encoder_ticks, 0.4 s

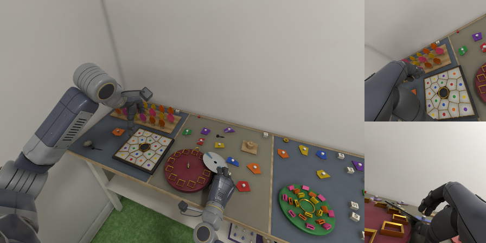R joints 73 5 -121 77 -98 -64 126, 503 -85 822, 85 -5 -52, 46 -38 80, 18, tips 15 30 124, 23 63 126, 6 63 126, -10 40 66, -22 39 60. L joints 46 68 -55 101 47 -97 33, 527 223 1051, 0 0 -100, -100 0 0, 96, tips 15 12 123, 21 -106 124, 4 -106 125, -13 -107 122, -28 -104 102. Torso joints 568. Base. Camera 103 0 1442, 74 11 -66, 14 -99 -1
2882,2109,674,2922,939,1317,3484,18,15,30,124,23,63,126,6,63,126,-10,40,66,-22,39,60,2573,2818,1426,3200,2586,946,2418,96,15,12,123,21,-106,124,4,-106,125,-13,-107,122,-28,-104,102,568,0,0,2048

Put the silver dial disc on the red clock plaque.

2885,2103,681,2915,929,1325,3491,18,15,30,125,23,63,126,6,63,126,-10,40,67,-21,39,60,2573,2817,1426,3200,2586,946,2418,96,15,12,123,21,-106,124,4,-106,125,-13,-107,122,-28,-104,102,569,0,0,2048
